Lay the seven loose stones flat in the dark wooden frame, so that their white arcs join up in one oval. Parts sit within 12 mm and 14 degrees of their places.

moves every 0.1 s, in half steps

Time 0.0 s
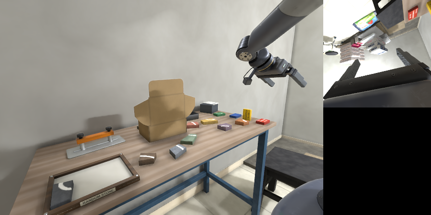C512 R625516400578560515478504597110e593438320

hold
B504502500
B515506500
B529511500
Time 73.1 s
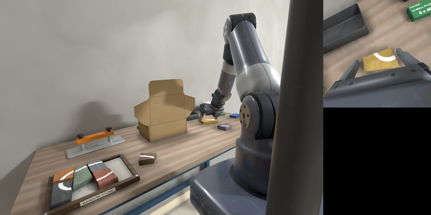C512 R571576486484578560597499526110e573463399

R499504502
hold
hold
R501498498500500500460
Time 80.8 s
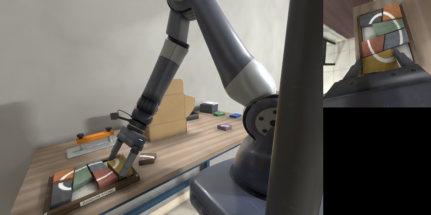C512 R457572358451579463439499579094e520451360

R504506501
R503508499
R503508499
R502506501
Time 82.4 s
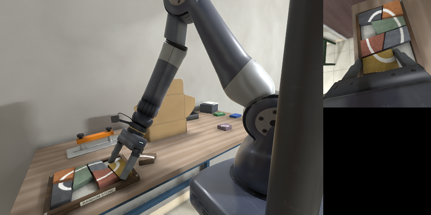C512 R458574358451579463439500579098e519452362

R504480501502500501500
R506458502503502499500
R509448505504506495500
R513454510509512488500
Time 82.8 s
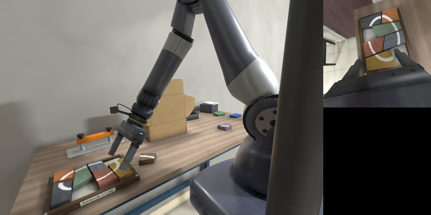C512 R459566359452581467442499581098e525448358

R519466516511518483467
R524476522512520481500
R528482526512520481500
R532488528510522480500
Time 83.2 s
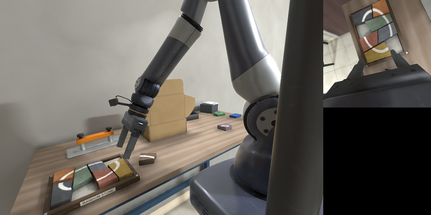C512 R463561363459589479452499588079e533443352

R536492529511524478500
R538494530509524476500
R539492532510524474500
R543494534508526473500
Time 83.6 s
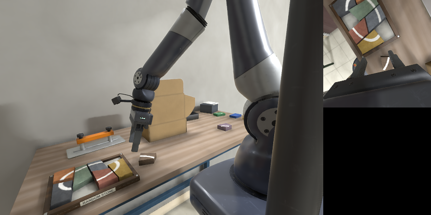C512 R472559371475596493471499596065e537441349

R543496534508526473500
R543498534506526472500
R542502529504526474500
R539510528502522477500
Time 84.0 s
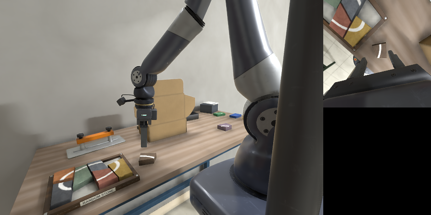C512 R481560378493600500490499599065e537441349

R531516521502514484500
R519516512501506492500
R509512504501502496500
hold
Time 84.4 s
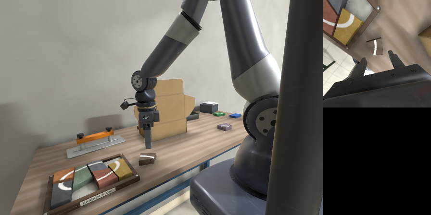C512 R484563380499600501494499600065e535442352

hold
hold
R500510500
R500522500
R500536500
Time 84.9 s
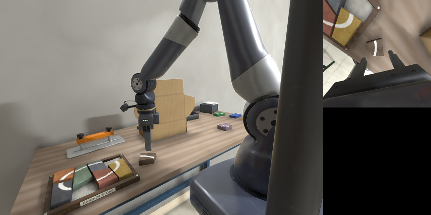C512 R484565380500600501494499600065e533443353

R502544501499500502500
R502544501
R502536501
R502524501
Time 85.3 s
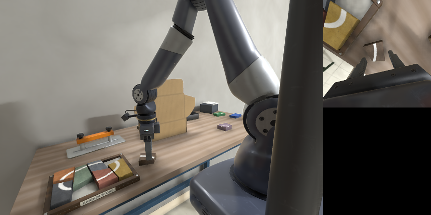C512 R483574380499600501494499600065e526447356

R502514501
R503506499
hold
hold
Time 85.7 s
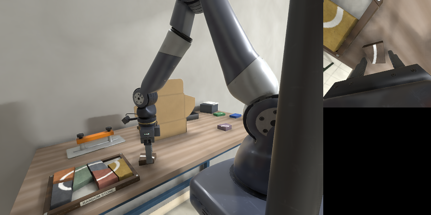C512 R483577380499600501494499600065e525448357

R502498501500500500460
R502498501500500500460
R502498501500500500460
R500498500500500500460
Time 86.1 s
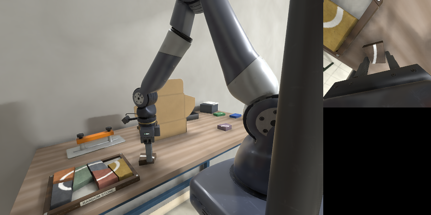C512 R484576380499600501494499600049e525447357

R500498500500500500490
R503500499500500500490
R503498499500500500490
R503492499
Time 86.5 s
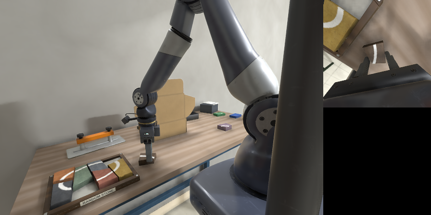C512 R483576380499600501494499600048e525447357

R500482500
R499464497500502500500
R496450494500506500500
R491452490499516502500
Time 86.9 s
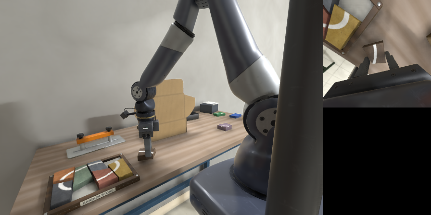C512 R483570379499600501496499600048e529445354

R490464487499526502500
R488476487500532500500
R486482486500532500500
R484484485500532500500
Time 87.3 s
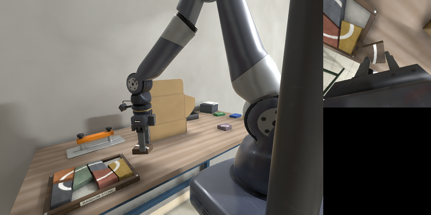C512 R480564377499600501515499599048e532443351

R483486483499532502500
R485488483497530501500
R484490485497528501500
R487494489500522500500
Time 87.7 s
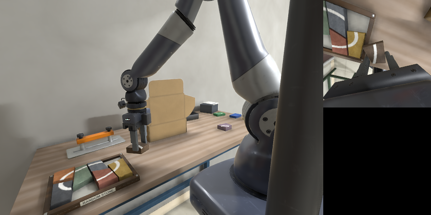C512 R476562373499600500540501592048e531443349

R494496493500514500500
R499496497
R501498498500502500500
R503498499
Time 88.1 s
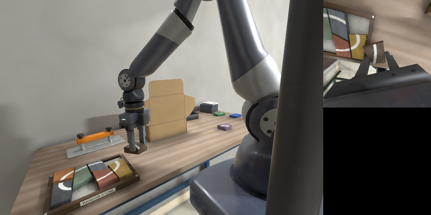C512 R475561372499600500546501589048e531443349

hold
hold
R499498497500506500500
R494496493500512500500
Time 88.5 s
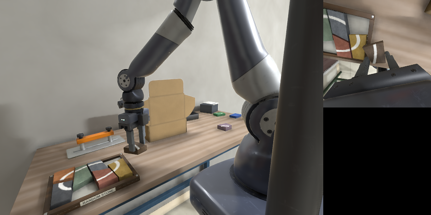C512 R474561371499600500549501587048e531443349

R487494489499520502500
R484494485499530502500
R482494480500536500500
R478494479500536500500
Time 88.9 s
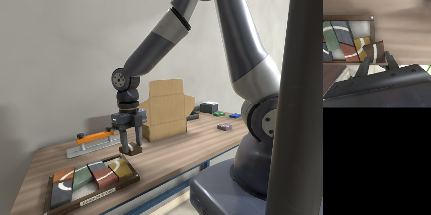C512 R471560368499600500565501576048e529444348

R478494479499536502500
R478496479499538502500
R480496479499538502500
R480496479499536502500
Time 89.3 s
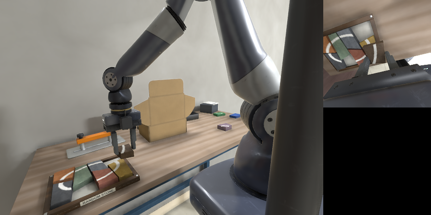C512 R465560363498600500586502552048e527444346

R480496479500536500500
R480496479500536500500
R478496481499536502500
R478496481499538502500
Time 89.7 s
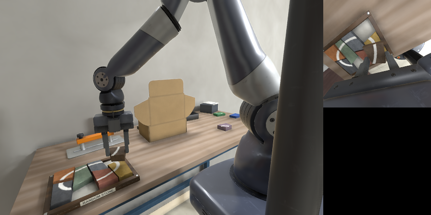C512 R460559358497600500596503526048e524445345

R478498479499538502500
R478498479500538500500
R480498479500536500500
R480498479499536502500
